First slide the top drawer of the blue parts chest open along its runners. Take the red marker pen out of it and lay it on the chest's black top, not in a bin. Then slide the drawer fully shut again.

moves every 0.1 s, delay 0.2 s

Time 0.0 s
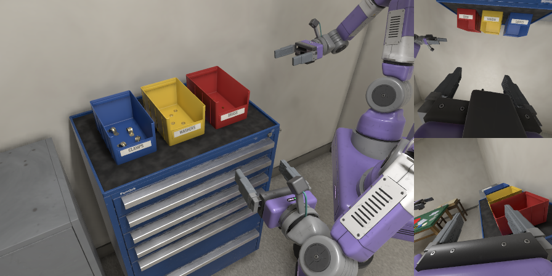C539 R568629517410507457458517589094e649565507 L528623375467507594406494467094e599572348

hold
R500497500 L500497500
R500491500e500491500 L500491500e500491500
R500482500e500482500 L500482500e500482500
R500476500e501477499 L500476500e501477501
R500475500e503478498 L500475500e501478501
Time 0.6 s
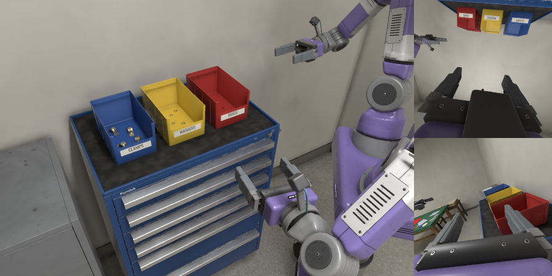C539 R568624517410507457458517589094e649561507 L528618375467507594406494467094e599568348

R500477500e502479498 L500477500e501479501
R500480500e500480500 L500480500e500480500
R500483500e498481502 L500483500e499481499
R500488500e495483505 L500488500e497484497
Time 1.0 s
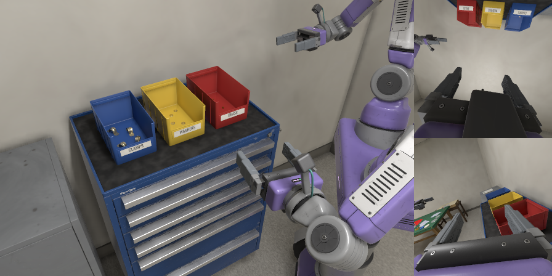C539 R568614517410507457459517589094e650551506 L528608375467507594406494467094e599558349

R500496500 L500496500
hold
hold
hold
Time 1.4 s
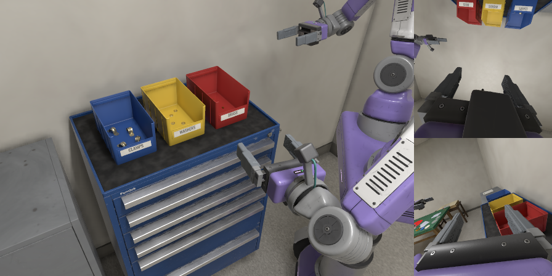C539 R568612517410507457458517589094e648547507 L528606375467507594406494467094e599554348

hold
L498505504499500503470
L495513508498500506500
L492524515496499510500
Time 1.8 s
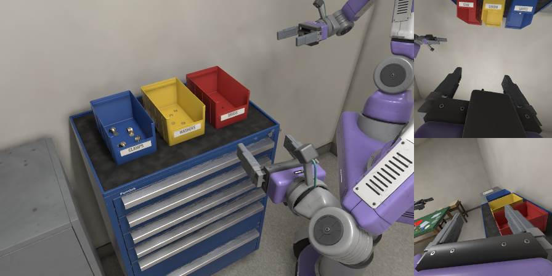C539 R568611517410507457458517589094e648547507 L528606375467507594406492467094e598555348

L490534521494499513500
L488540524494499516500
L487543526493499517500
L486543527493498517500
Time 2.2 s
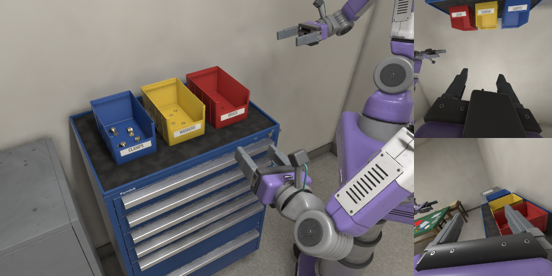C539 R568611517410507457458517589094e648547507 L524620384464507593410472468064e592560344

L486543527493498517500
L486543528492499517500
L485544528492499518500
L485544528492499518500
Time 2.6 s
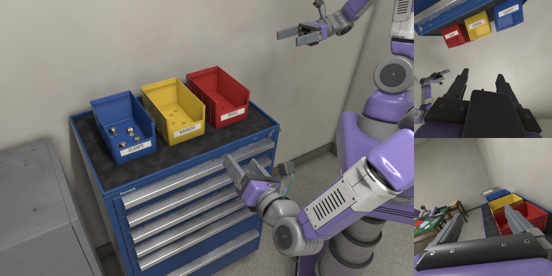C539 R568611517410507457458517589094e649547507 L518639396461507592421447470064e581571339

L486543527492499517500
L486542527492499517500
L486542527493498517500
L487541527493498517500
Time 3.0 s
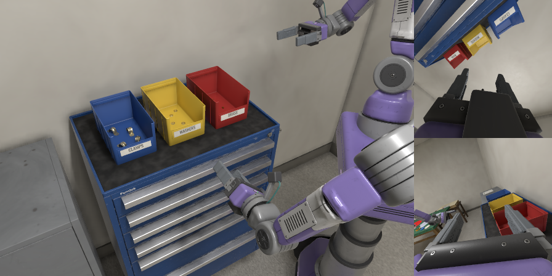C539 R568611517410507457458517589094e649547507 L511658408458506591438425477064e568589337

L487540527492498517500
L487539526492498518500
L488538526492499518500
L489537525492499517500
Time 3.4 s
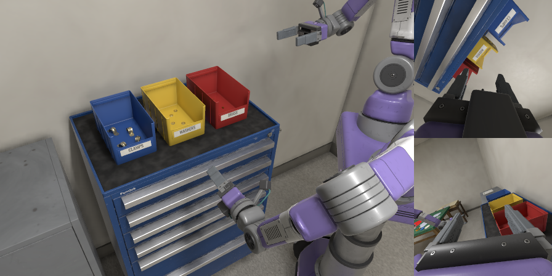C539 R568611517410507457458517589094e649547507 L506676420454504589461409484064e559609340

L489536524493498517500
L490534524493498517500
L491531523493498515500
L490523524494498512500
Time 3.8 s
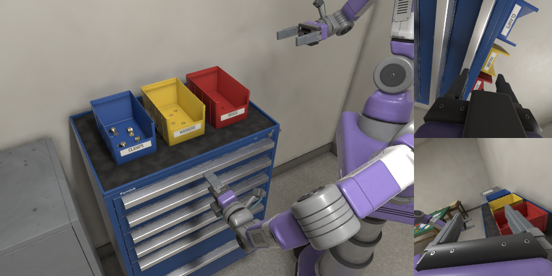C539 R568611517410507457458517589094e649547507 L501691431452501588486401494064e553628346

L488515525496499509500
L486508526
L486503525499499501500
L489500519
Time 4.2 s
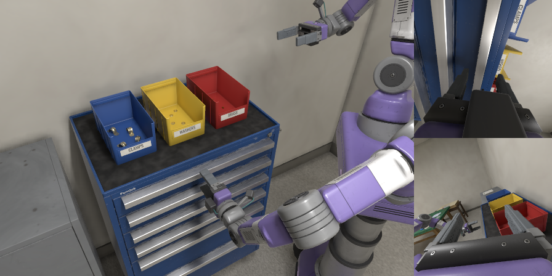C539 R568611517410507457458517589094e649547507 L496699442451500587500400500064e550638355

L493500512
L497500505
L499500502
hold
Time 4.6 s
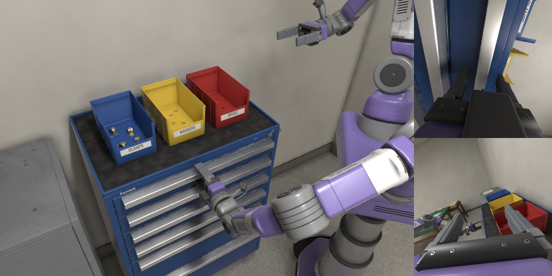C539 R568611517410507457458517589094e648547507 L492699448450500587500400500064e549640360

hold
L498501503500500500478
L497502506500500500460
L497502506500500500460
L499501502500500500460
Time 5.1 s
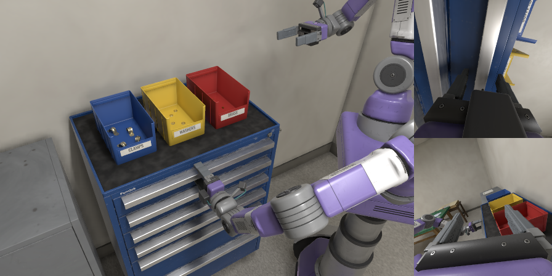C539 R568611517410507457458517589094e648547507 L492699449450500587500400500064e548640361

L500500500500500500460
L500499499500500500460
L500499500500500500471
hold
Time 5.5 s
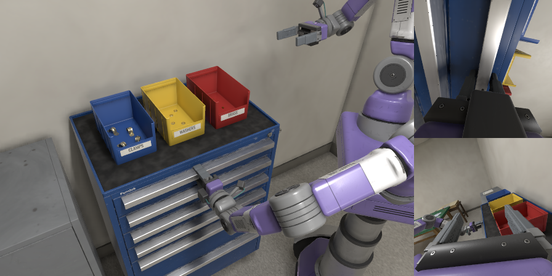C539 R568611517410507457458517589094e648547507 L491700450450500587500400500028e548641362

hold
L500499499
L501499497
L503499493
L509499484
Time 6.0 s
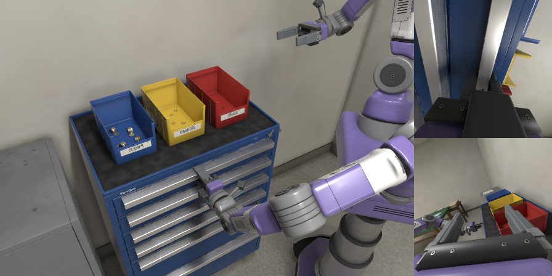C539 R568611517410507457458517589094e649547507 L491700450450500587500400500028e548641362

L515499473
L522499460
L527499451
L528499450
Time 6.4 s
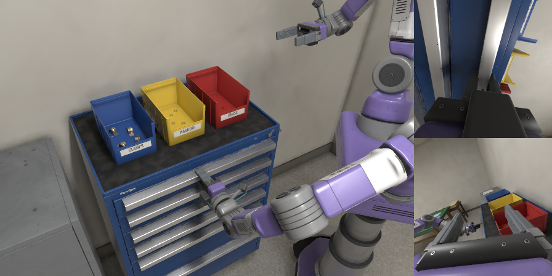C539 R568612518410507457458518589094e648547507 L495700444450500587500400500024e551639354

L527499453
L526499453
L527499452
L528499451
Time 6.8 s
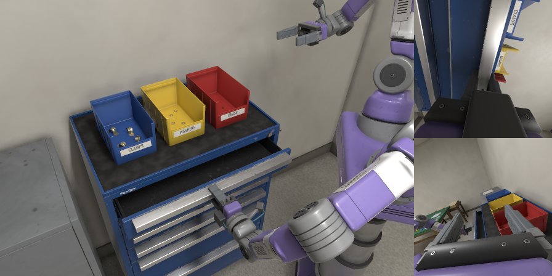C539 R568611518410507457458517589094e648547507 L506700423450500587500400500024e558634341

L527499451
L527499452
L527499452
L527499452
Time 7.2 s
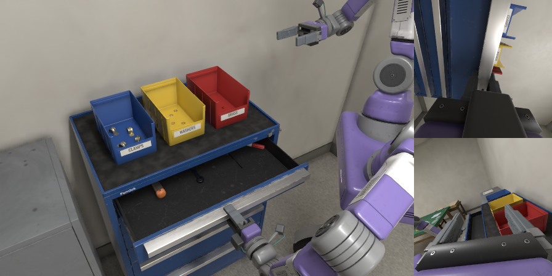C539 R568611517410507457458517589094e648547507 L518700403450500587500400500024e566629331

L527499452
L526499454
L523499458
L517499469
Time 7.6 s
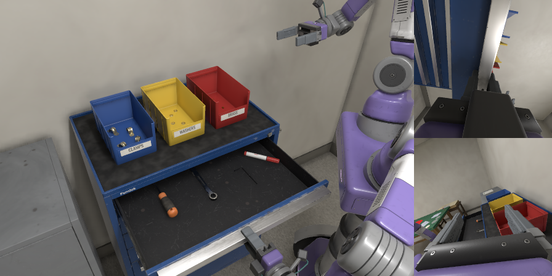C539 R568611517410507457458517589094e648547507 L530700383451500587500400500024e575627323

L511499480
L504499491
L501499497
hold
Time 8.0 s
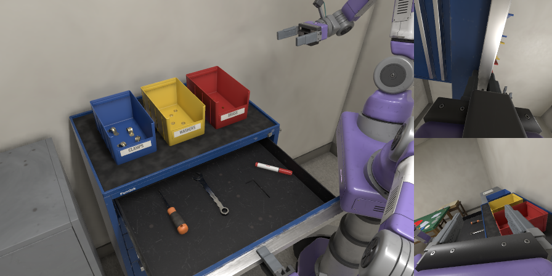C539 R568611517410507457458517589094e648547507 L536700372451500587500400500024e579626321

hold
R500501499500500498460
R499502498501499495460
R497504495502498490460
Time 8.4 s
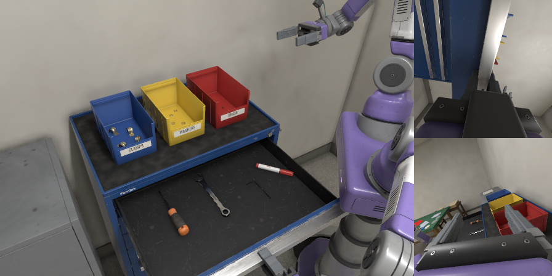C539 R568612517410508457459518589094e649547507 L536700372451500587500400500024e579626321

R496508492502498486460
R495511491502498483461
R494514489503498482500
R493517488503498482500
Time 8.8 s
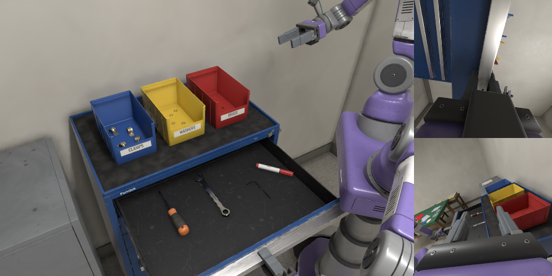C539 R566615514415526454460523588054e652546503 L536700372451500587500400500024e579626321

R492519486503498483500
R491522485503499483500
R491525483504500482500
R491528481504500482500
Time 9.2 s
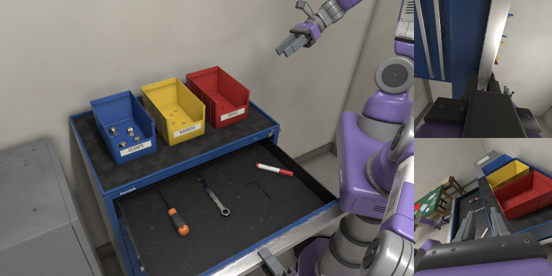C539 R562623508426549454464529589036e652545502 L536700372451500587500400500024e579626321

R491531479504501483500
R491535478504502483500
R491537476505503483500
R492539475505504484500
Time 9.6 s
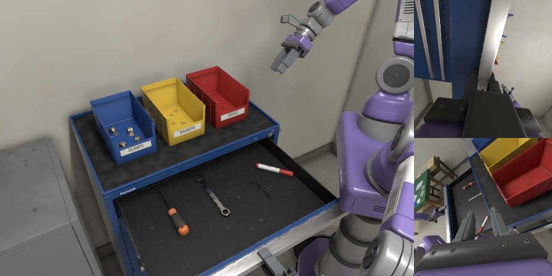C539 R558637499442570459474532591036e645546504 L536700372451500587500400500024e579626321

R493541475505505485500
R494542475505507487500
R496543475506508489500
R499544475506509490500
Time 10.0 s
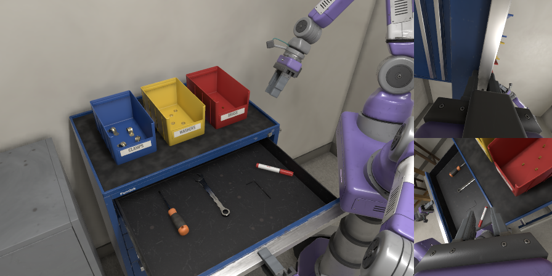C539 R555655488456584468487529595036e630549507 L536700372451500587500400500024e579626320

R500544475507510491500
R502544475508512493500
R504544476508513494500
R508544477508513496500e450524472
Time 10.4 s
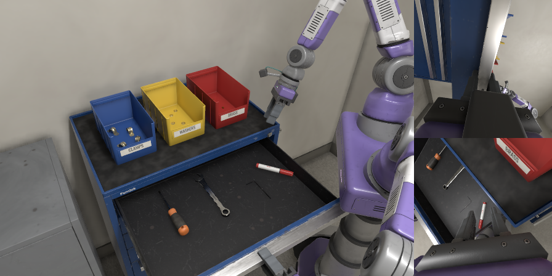C539 R554674477465592483505520598036e608554500 L536700372451500587500400500024e579626320

R509543478509514498500e451528468
R510539480509514499500
R511534484509513500500e463533473
R509525489507510500500e473528484
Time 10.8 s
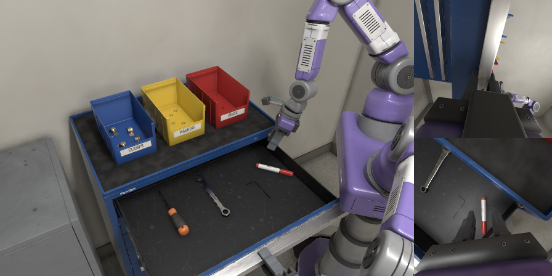C539 R558693468468595502526507596036e587566487 L536700372451500587500400500024e579626320

R507516493504506500500
R503507496
R501502499
R500500500500500500500
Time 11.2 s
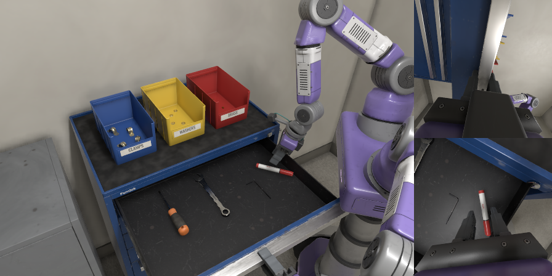C539 R561701464468594512536500593036e578575481 L536700372451500587500400500024e579626320

hold
hold
R499504500
R497509501
R495516502500501500500e490518508
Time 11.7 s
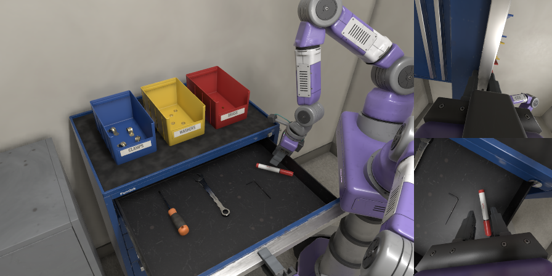C539 R561701464468594512536500593036e578575481 L536700372451500587500400500024e579626320

R494520502e488525513
R494521502
R494519503
R496514502
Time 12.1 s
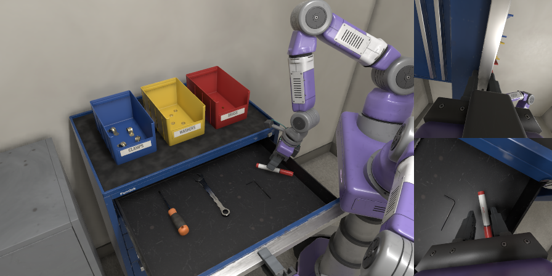C539 R558709465469594513537500593036e573584485 L536700372451500587500400500024e579626320

R498508501
R499503500
hold
R500500500
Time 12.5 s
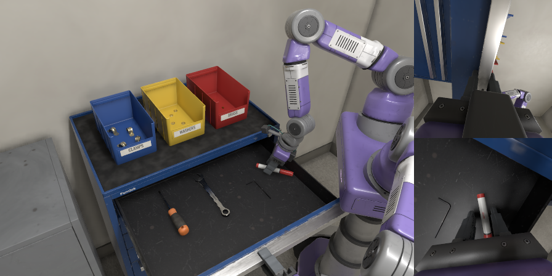C539 R557714466468594513536500593036e571589486 L536700372451500587500400500024e579626320

R500500500500500500464
hold
hold
hold
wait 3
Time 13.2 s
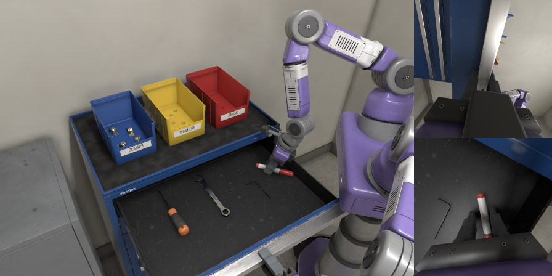C539 R557714466468594513536500593018e571589486 L536700372451500587500400500024e579626320

hold
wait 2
R499494499
R498488499
R494478498500498500500
